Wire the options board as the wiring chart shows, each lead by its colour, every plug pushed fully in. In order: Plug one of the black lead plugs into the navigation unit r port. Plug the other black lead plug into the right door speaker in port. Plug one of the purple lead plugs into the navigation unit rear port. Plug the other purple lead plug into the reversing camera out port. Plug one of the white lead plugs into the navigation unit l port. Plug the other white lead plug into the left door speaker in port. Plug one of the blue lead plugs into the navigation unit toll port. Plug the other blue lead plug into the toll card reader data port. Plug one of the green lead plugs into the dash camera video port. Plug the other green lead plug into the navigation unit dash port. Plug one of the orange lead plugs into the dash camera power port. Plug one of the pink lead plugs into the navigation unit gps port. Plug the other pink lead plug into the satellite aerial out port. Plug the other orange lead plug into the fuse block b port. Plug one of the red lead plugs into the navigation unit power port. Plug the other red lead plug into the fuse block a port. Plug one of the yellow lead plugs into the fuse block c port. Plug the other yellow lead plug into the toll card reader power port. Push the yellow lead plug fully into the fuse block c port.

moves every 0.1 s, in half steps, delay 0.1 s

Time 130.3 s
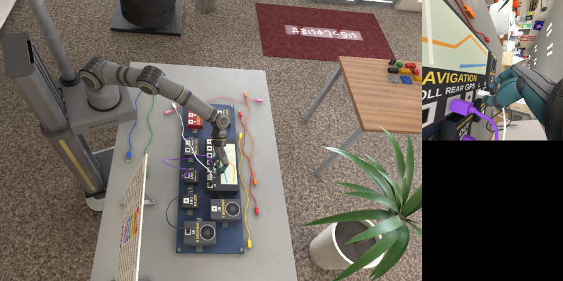C558 R535770376455577454566494425013t513522604i513558605m505537558e468699431

R584460590466480473500m500500502
R586474604460470463500m500500502
R581482615457462458500
R571486622463454455500m500500502
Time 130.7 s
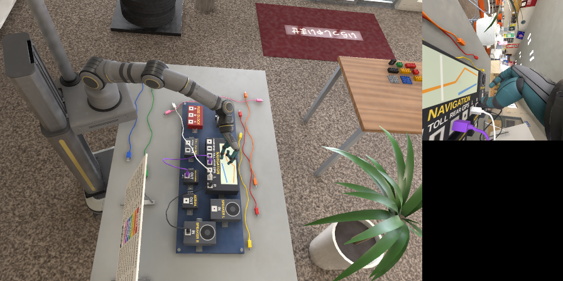C558 R547763389470573439571474434016t513520604i513559606m505537560e471700439

R560486625469448455500
R547488626479442457500
R536488626488438457500
R523488626499436459500
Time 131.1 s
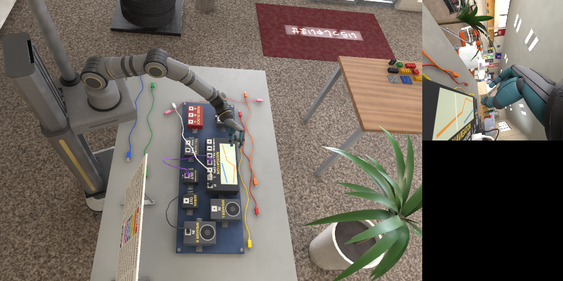C558 R558761406504565424576448460016t513520605i513559606m505537562e471697451

R512486626507436462500
R500486624516434467500
R491486622523434472500
R481486620532434477500
